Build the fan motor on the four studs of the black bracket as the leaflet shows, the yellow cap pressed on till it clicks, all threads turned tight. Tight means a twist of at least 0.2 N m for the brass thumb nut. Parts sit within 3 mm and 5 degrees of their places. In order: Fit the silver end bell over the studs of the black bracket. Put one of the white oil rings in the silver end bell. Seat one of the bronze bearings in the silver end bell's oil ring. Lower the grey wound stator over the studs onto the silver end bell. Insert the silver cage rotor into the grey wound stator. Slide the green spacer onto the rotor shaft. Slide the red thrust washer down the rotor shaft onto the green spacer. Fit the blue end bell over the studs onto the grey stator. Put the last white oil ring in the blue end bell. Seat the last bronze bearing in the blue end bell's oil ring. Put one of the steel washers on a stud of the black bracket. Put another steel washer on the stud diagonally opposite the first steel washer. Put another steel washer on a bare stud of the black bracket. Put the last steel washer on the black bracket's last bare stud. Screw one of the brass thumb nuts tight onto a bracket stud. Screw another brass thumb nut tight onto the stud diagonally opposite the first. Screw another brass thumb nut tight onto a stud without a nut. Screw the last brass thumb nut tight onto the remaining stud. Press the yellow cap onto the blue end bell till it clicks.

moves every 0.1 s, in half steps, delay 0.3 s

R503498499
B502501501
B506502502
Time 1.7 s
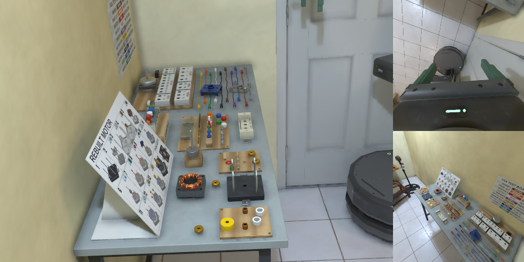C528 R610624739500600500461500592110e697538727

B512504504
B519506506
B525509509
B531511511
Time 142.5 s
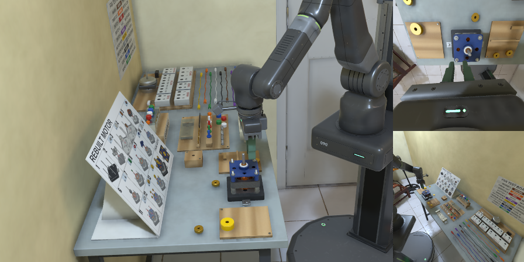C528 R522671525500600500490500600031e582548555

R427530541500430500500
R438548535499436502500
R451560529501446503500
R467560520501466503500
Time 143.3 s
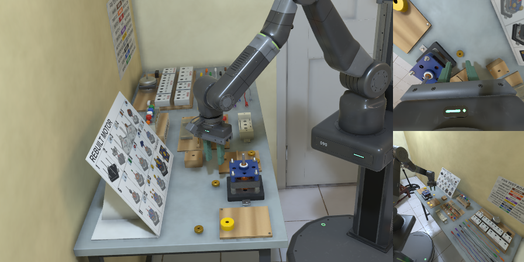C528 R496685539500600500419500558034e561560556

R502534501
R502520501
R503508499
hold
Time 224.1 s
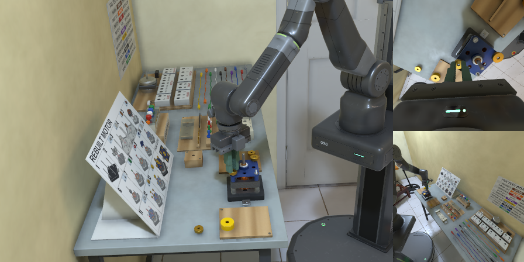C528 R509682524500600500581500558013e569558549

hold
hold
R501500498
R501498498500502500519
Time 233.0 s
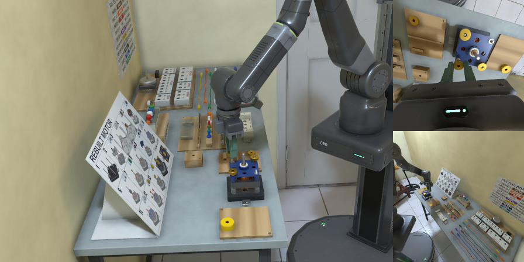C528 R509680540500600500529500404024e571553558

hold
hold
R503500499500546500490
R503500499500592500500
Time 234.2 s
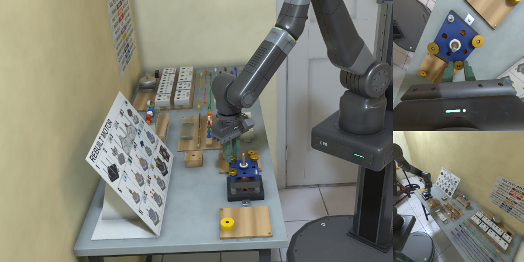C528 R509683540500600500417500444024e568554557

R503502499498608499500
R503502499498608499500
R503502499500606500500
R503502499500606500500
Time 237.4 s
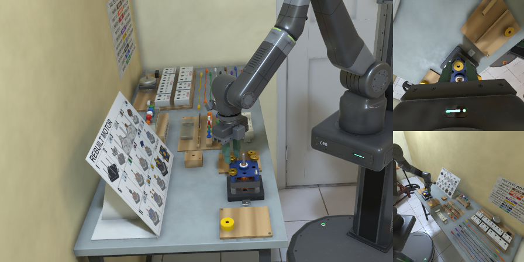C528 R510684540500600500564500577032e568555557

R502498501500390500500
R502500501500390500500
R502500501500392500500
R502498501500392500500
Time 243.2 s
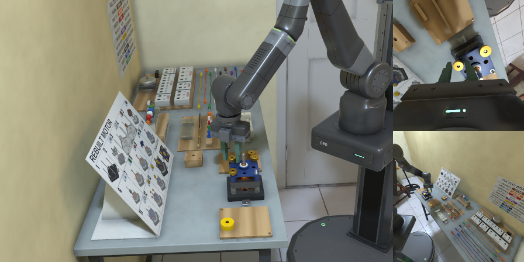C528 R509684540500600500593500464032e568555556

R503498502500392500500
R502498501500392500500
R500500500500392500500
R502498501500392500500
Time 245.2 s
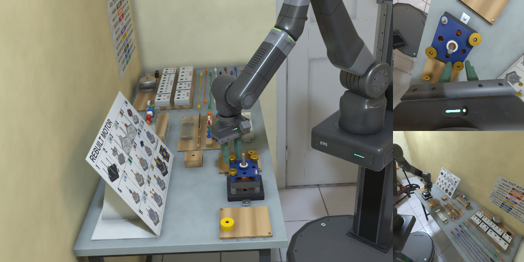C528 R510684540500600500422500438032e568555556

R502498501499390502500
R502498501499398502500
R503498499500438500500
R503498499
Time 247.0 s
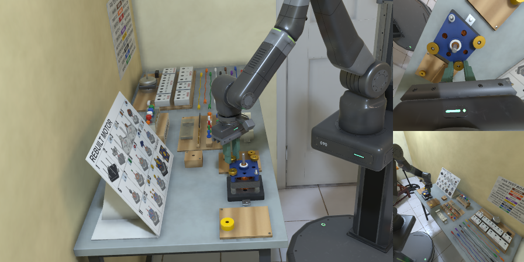C528 R510684540500600500418500442023e568555556

R503498499500606500500
R503498499500606500500
R503498499500608500500
R503498499500608500500
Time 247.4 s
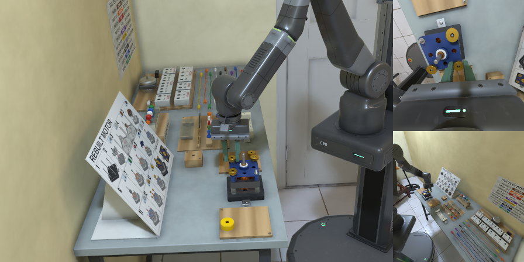C528 R510684540500600500402500521023e568555556

R503498499499608502500
R503500499499608502500
R503500499500608500500
R503500499500608500500
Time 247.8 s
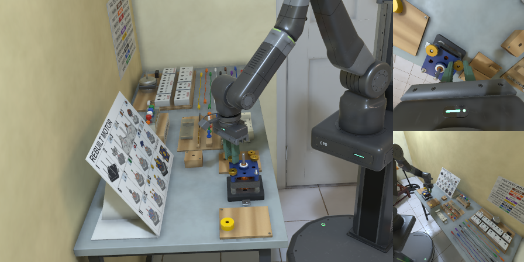C528 R510684540500600500449500586023e568555556

R503500499500606500500
R503500499500606500500
R503500499500608500500
R503500499499608502500
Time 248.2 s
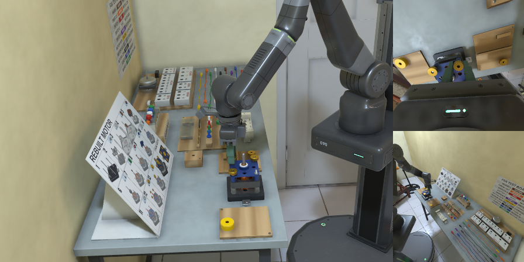C528 R509684540500600500529500596023e568555556

R503500499499608502500
R503500499500608500500
R503500499498608499500
R503500499498606499500
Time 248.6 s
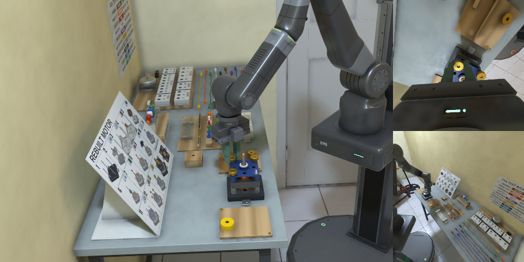C528 R510684540500600500590500543023e568555556

R503500499500606500500
R503500499500602500510
R503500499500570500508
hold
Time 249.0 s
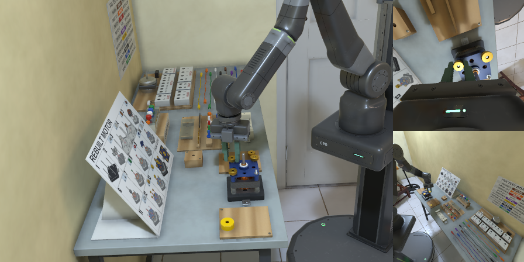C528 R510684540500600500593500463023e568555556

R503500499500466500500
R503500499500416500500
R502498501500394500500
R503498502500392500500
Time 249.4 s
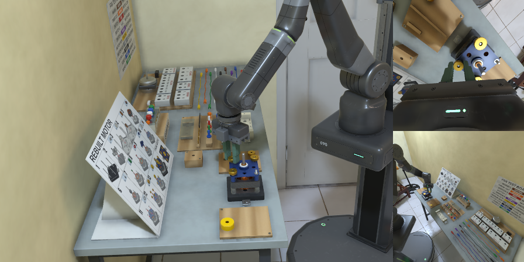C528 R510684540500600500573500432032e568555556

R503498502499392502500
R502498501500390500500
R502498501500392500500
R500498500500392500500
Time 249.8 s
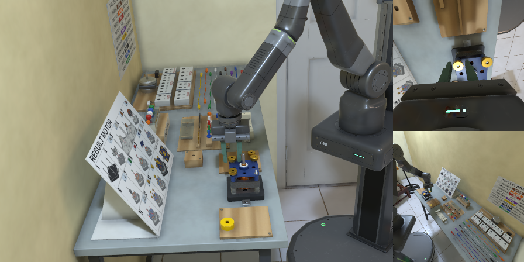C528 R510684540500600500600500504031e568555556

R502498501500392500500
R502498501500392500500
R502500501500390500500
R502500501500390500500
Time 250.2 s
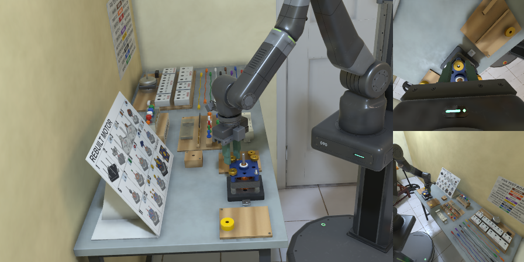C528 R510684540500600500564500577031e568555556

R502498501500392500500
R502498501500392500500
R502498501500392500500
R503498499500392500500
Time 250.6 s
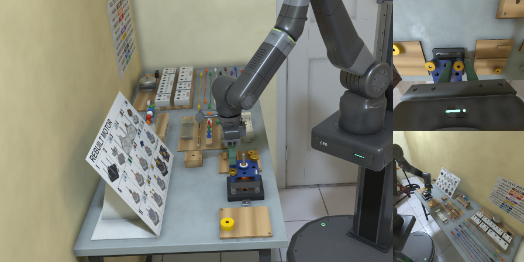C528 R510684540500600500485500599031e568555556

R503498499500390500500
R502500501500390500500
R502500501499392502500
R502498501499392502500
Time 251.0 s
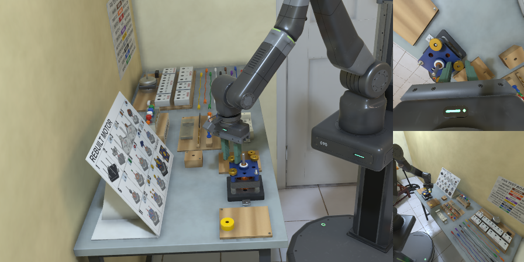C528 R510684540500600500417500555031e568555556

R502498501502392501500
R502498501502392501500
R503498499500392500500
R503498502500392500500
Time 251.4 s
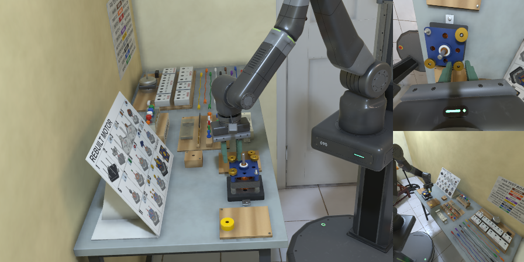C528 R510684540500600500403500475031e568555557

R502500501500390500500
R502500501500390500478
R502498501500392500500
R502498501500400500500
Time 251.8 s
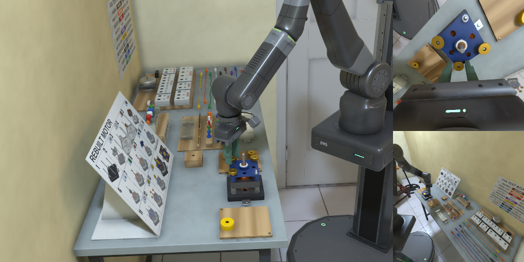C528 R510684540500600500454500411031e568555556

R502498501500438500500
hold
R503498499500496500500
hold
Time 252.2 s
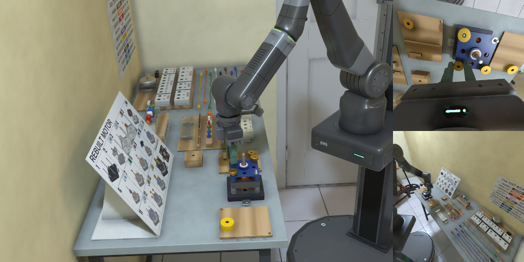C528 R510684540500600500528500404024e568555556

hold
hold
R502498501499548502500
R502498501499594502500
R502498501498606499500
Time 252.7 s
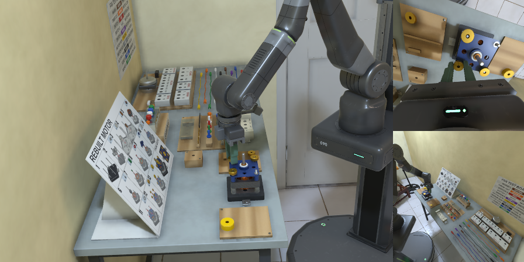C528 R510684540500600500532500405024e568555556

R502498501498606499500
R502498501500608500500
R502498501500608500500
R502498501500606500500
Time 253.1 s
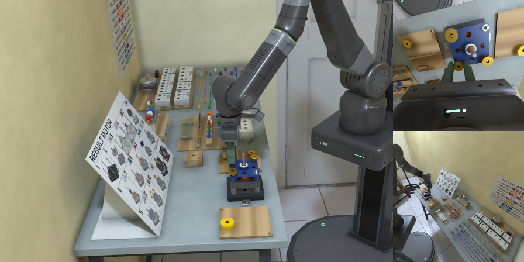C528 R510684540500600500477500403024e568555556

R502500501500606500500
R502500501500608500500
R502500501500608500500
R502500501500608500500
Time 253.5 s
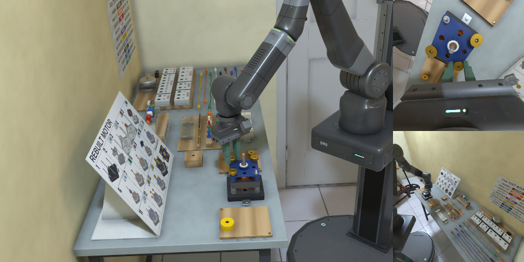C528 R510684540500600500413500451024e568555557

R502500501500608500500
R502500501500608500500
R502500501500606500500
R503500499500606500500
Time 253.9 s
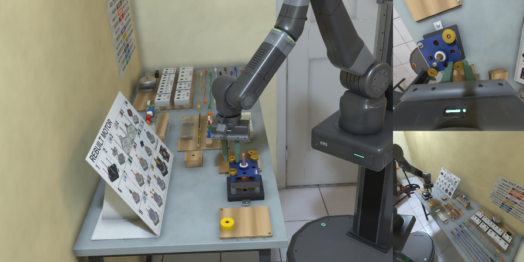C528 R509684540500600500405500531024e568555556

R503500499500608500500
R503500499500608500500
R502500501500608500500
R502500501498608499500
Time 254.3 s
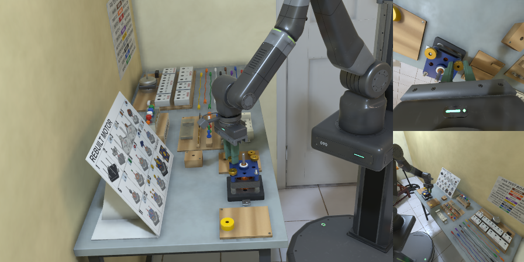C528 R509684540500600500458500591024e568555556

R503500499498608499500
R503500499500608500500
R503500499500606500500
R503500499500606500500
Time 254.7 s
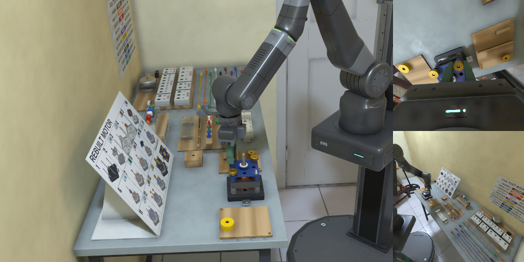C528 R509684540500600500539500592024e568555556

R503500499500608500500
R503500499500608500500
R503500499500608500500
R503500499500608500500
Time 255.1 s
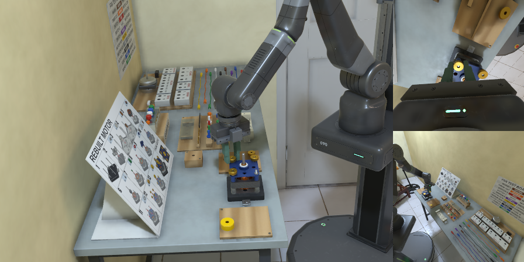C528 R509684540500600500594500534024e568555556

R503500499499602502510
R503500499499570502508
R503500499500526500500
R503500499500466500500
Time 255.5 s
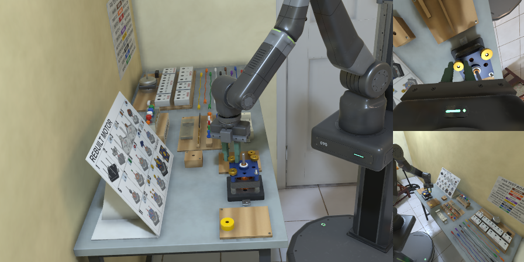C528 R510684540500600500589500454024e568555556

R502500501500416500500
R502498501500394500500
R502498501500390500500
R502498501500392500500
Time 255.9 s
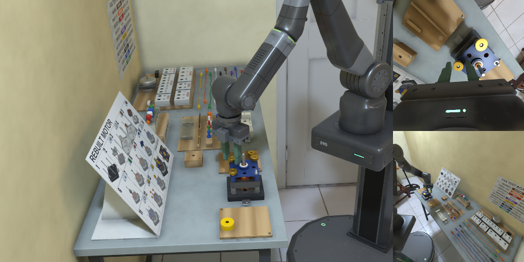C528 R510685540500600500578500438034e568555556

R502498501500392500500
R502498501500392500500
R502498501500392500500
R502498501500390500500
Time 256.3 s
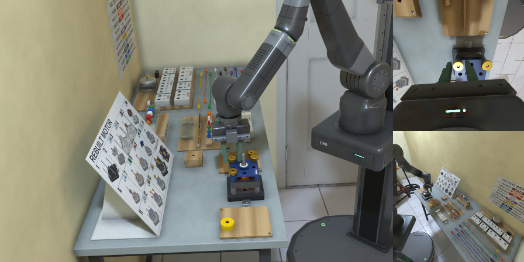C528 R510685540500600500599500515032e568555556

R502498501500390500500
R503498499500392500500
R503500499500392500500
R502500501500392500500
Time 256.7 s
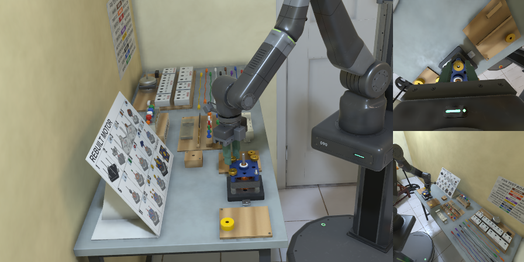C528 R510685540500600500555500583032e568555556

R502498501500392500500
R502498501500392500500
R502498501500390500500
R502500501500390500500
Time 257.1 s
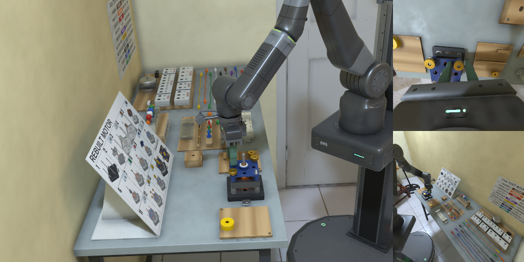C528 R510685540500600500475500597032e568555556

R502500501500392500500
R502498501500392500500
R503498499499392502500
R503498499499392502500
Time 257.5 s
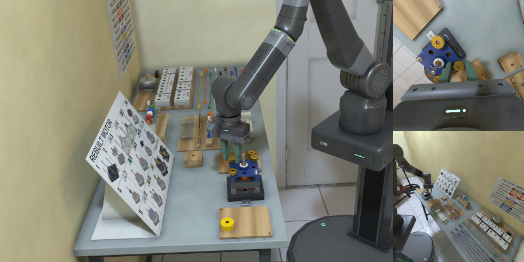C528 R510685540500600500411500546032e567555556

R502498501500390500500
R502498501500390500500
R502500501500392500500
R502498501499392502500
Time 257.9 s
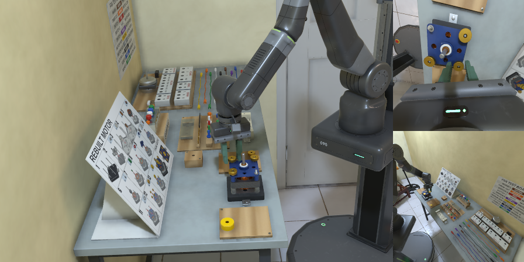C528 R510685540500600500406500465032e568555556

R502498501499392502478
R502498501500392500500
R503500499500398500500
R503500499499438502500
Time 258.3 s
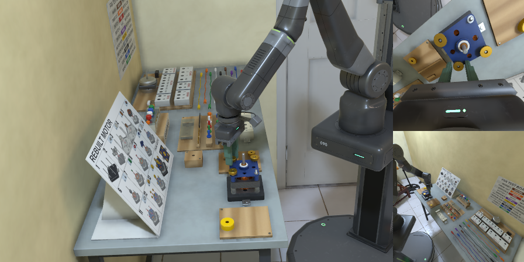C528 R509685540500600500463500407032e567555556

R503500499499480502500
hold
R502500501500500500500
hold
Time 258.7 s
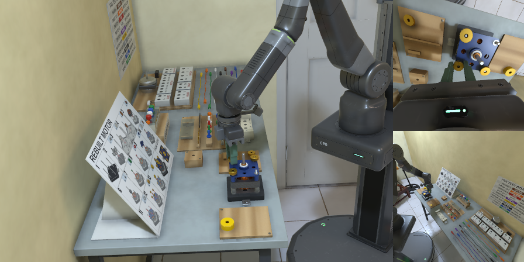C528 R510685540500600500530500405024e568555556

hold
R503500499500544500500
R503500499500586500500
R503500499500600500500
R503500499500600500500
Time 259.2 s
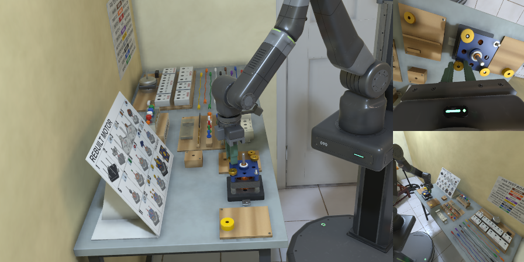C528 R510685540500600500527500404024e568555556

R502500501500600500500
R502500501500600500500
R502498501500600500500
R503498499500602500500
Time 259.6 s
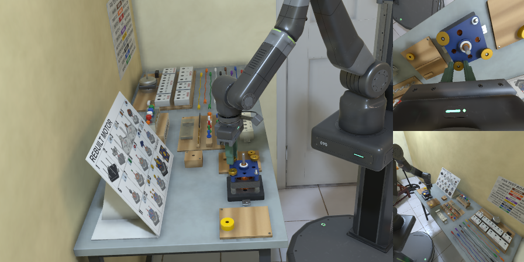C528 R510685540500600500453500412024e568555556

R503498499500602500500
R503498499498600499500
R503498499498600499500
R502498501500600500500
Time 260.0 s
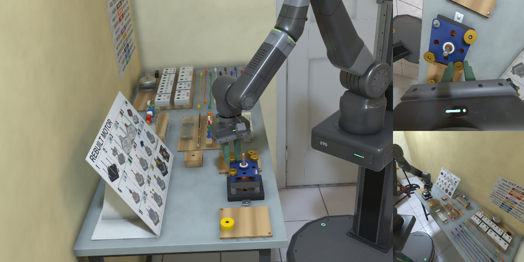C528 R510685540500600500405500470024e568555556

R502498501500600500500
R503498499500602500500
R503498499500602500500
R503498499500600500500
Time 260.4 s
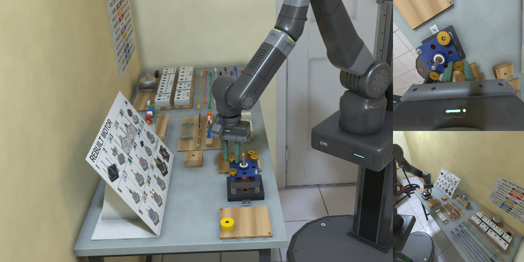C528 R509685540500600500411500545024e568555556

R503498499500600500500
R503498499500602500500
R503498499499602502500
R503498499499602502500
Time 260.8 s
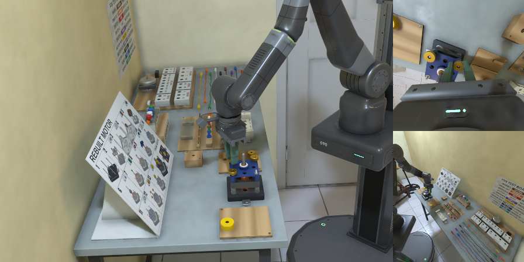C528 R509685540500600500468500595024e568555556

R503498499498602499500
R502498501498594499510
R502498501500558500508
hold
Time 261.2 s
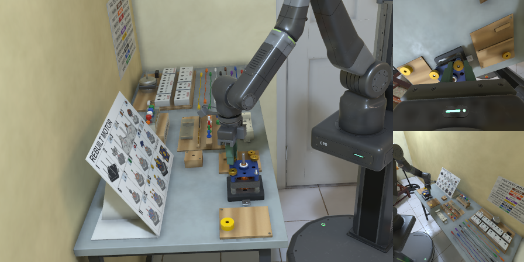C528 R510685540500600500543500590024e568555556

R503498499499504502500
hold
R503500502500500500500
R502498501
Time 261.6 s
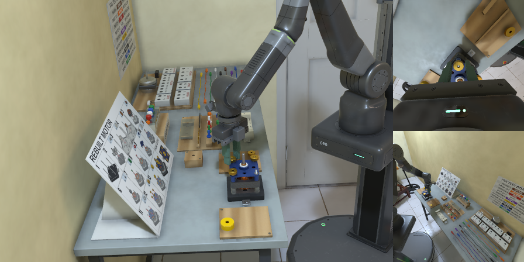C528 R509685540500600500572500570032e567555556

R502486501
R502476501
R502480501
R502490501
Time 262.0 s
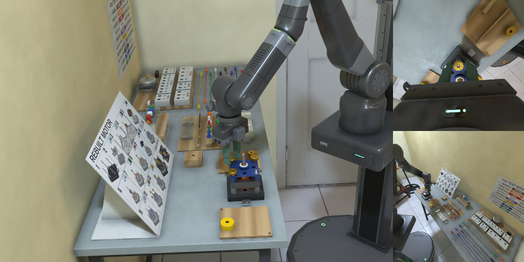C528 R510684540500600500572500569032e568555556

hold
hold
R502498501500500500480
hold
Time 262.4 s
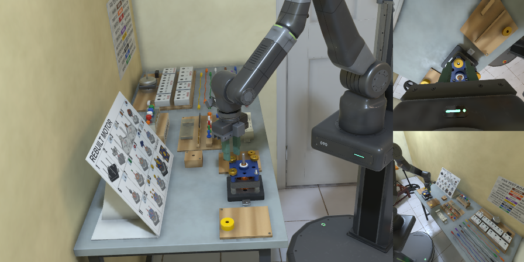C528 R510681540500600500572500570032e570554557

hold
hold
hold
hold
R503502499
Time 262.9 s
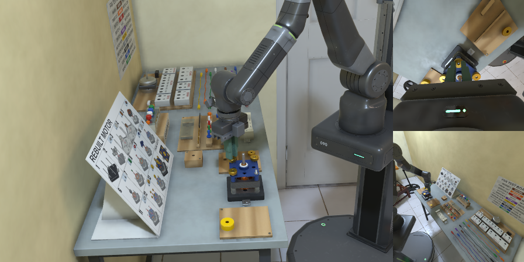C528 R509681540500600500572500570012e570554558

R503508499
R502508501
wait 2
R503506502
R503512502
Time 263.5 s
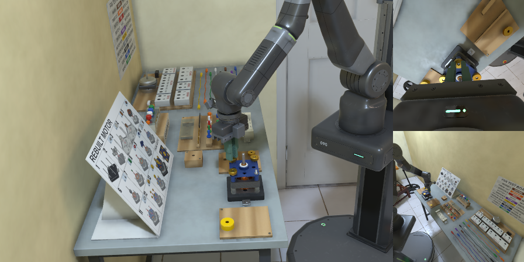C528 R510682540500600500572500570012e569554557

R502516501500508500500
R502518501500524500500
R503520502500534500500
R503520502500536500500
R503520499500538500500
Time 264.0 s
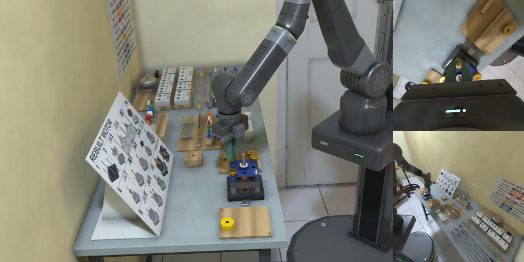C528 R509682540500600500575500566013e569554557

R503522499500538500500
R503522499500530500500
hold
hold
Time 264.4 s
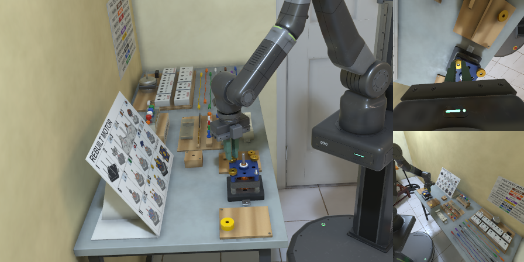C528 R509682541500600500590500543013e569554557

hold
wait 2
R502522497500512500500
R502522497500526500500
R502522497500534500500
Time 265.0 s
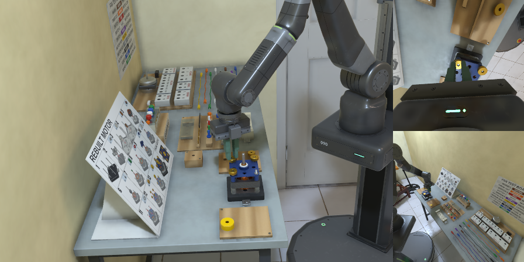C528 R510682541500600500594500535013e569554557

R502522497500538500500
R502524497500538500500
R502522497500538500500
R500522496500530500500
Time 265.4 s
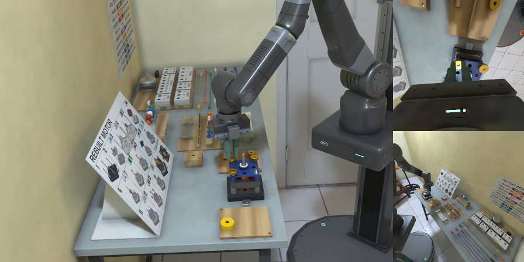C528 R510682541500600500598500521012e569554557

R500522496500516500500
hold
hold
hold
